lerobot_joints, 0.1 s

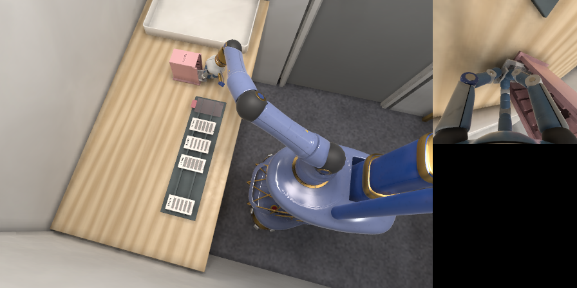R joints 6 61 -57 83 -95 -60 93, 596 -346 32, 47 -1 -88, 88 -1 47, 4, tips 0 -16 147, 6 4 146, -6 4 146. Torso joints 485. Base. Camera 370 314 1106, 9 -30 -95, -97 -24 -1
{"j1.pos": 6.0, "j2.pos": 61.3, "j3.pos": -57.3, "j4.pos": 83.3, "j5.pos": -94.8, "j6.pos": -59.7, "j7.pos": 93.3, "grip.pos": 3, "thumb_x.pos": 0.0, "thumb_y.pos": -15.6, "thumb_z.pos": 146.6, "index_x.pos": 6.5, "index_y.pos": 4.1, "index_z.pos": 146.2, "middle_x.pos": -6.0, "middle_y.pos": 4.4, "middle_z.pos": 146.3, "t1.pos": 484.9, "forward.pos": 0.0, "left.pos": 0.0, "turn_left.pos": 0.0}

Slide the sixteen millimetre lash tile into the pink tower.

{"j1.pos": 6.0, "j2.pos": 61.2, "j3.pos": -57.1, "j4.pos": 83.5, "j5.pos": -94.4, "j6.pos": -59.4, "j7.pos": 93.1, "grip.pos": 8, "thumb_x.pos": 0.0, "thumb_y.pos": -16.6, "thumb_z.pos": 146.1, "index_x.pos": 12.5, "index_y.pos": 7.6, "index_z.pos": 145.6, "middle_x.pos": -12.6, "middle_y.pos": 7.4, "middle_z.pos": 145.7, "t1.pos": 485.0, "forward.pos": 0.0, "left.pos": 0.1, "turn_left.pos": 0.0}
